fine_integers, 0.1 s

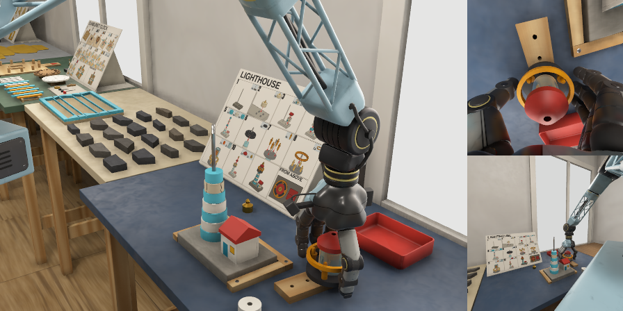R 492 -525 35, 2 3 -100, 65 76 4, 102, tips 0 -64 176, 30 61 178, 0 62 178, -30 61 178. Camera -281 -840 576, 76 53 -37, 57 -82 0
49208,-52535,3479,10804,29372,625,10248,0,-6392,17572,3034,6119,17799,0,6186,17812,-3034,6096,17816

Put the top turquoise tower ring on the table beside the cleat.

49155,-52474,5657,10810,29373,633,10158,0,-6428,17579,3034,6163,17797,0,6117,17815,-3034,6139,17813
